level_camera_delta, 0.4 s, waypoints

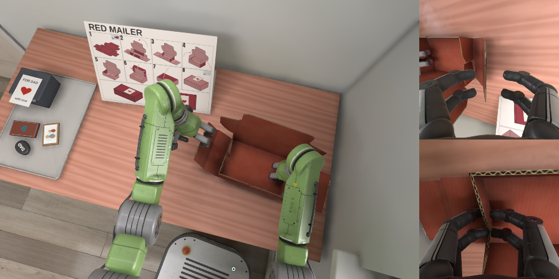R 268 958 152, 5 100 -1, -94 5 35, 0, tips 20 -7 139, 18 8 130, -18 8 130, -18 -8 130. L -34 853 265, 30 95 -11, -89 32 33, 43, tips 18 29 131, 18 -29 131, -18 -30 131, -18 29 131. Base. Camera 981, 1 96 29, 100 -1 0

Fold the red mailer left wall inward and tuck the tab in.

R499503500499500500500t500509495i500491496m500491495r500509495 L459524517498500494499i500500500m500501501r500501500 B500500500
